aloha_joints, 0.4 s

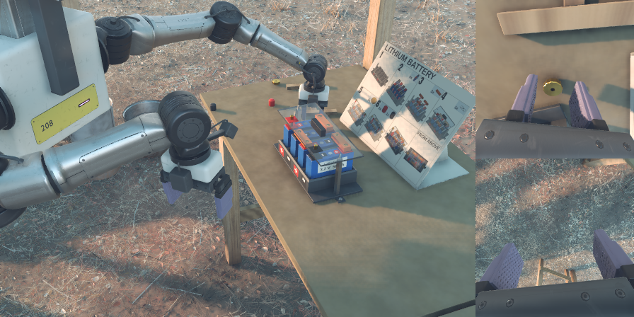R joints 100 31 -84 83 -83 97 -41, 597 -154 1218, 5 6 -100, 100 6 5, 94. L joints 72 73 -102 58 -78 62 92, 436 703 894, 0 0 -100, 94 35 0, 45. Torso joints 402. Base. Camera 1061 -744 1843, -44 68 -58, 85 52 -3
[1.250, 1.282, -1.773, 1.012, -1.362, 1.090, 1.612, 0.48, 1.742, 0.538, -1.471, 1.442, -1.451, 1.699, -0.708, 1.00, 0.402, 0.000, 0.000, 0.000]

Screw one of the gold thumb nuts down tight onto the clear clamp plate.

[1.232, 1.236, -1.836, 0.997, -1.324, 1.020, 1.629, 0.48, 1.742, 0.538, -1.471, 1.442, -1.451, 1.699, -0.708, 1.00, 0.402, 0.000, 0.000, 0.000]
